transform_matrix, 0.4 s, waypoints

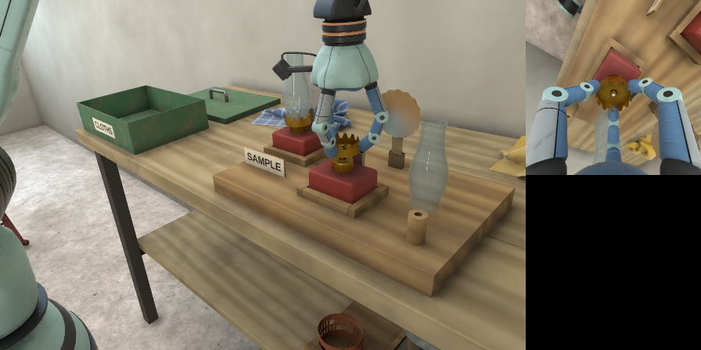R 459 -101 131, 0 0 -100, 98 21 0, 45, tips 0 -30 146, 27 16 146, -26 15 146. Base. Camera 47 -516 370, 48 76 -44, 82 -56 -8
matrix: -0.215 0.977 -0.004 0.459 0.977 0.215 -0.002 -0.101 -0.001 -0.005 -1.000 0.131; gripper: 0.045; thumb: 0.000 -0.030 0.146; index: 0.027 0.016 0.146; middle: -0.026 0.015 0.146
base: 0.000 0.000 0.000

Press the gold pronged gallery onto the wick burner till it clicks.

matrix: -0.202 0.979 -0.003 0.459 0.979 0.202 -0.002 -0.101 -0.001 -0.004 -1.000 0.121; gripper: 0.030; thumb: 0.000 -0.005 0.135; index: -0.003 -0.002 0.129; middle: 0.005 -0.003 0.128
base: 0.000 0.001 0.000
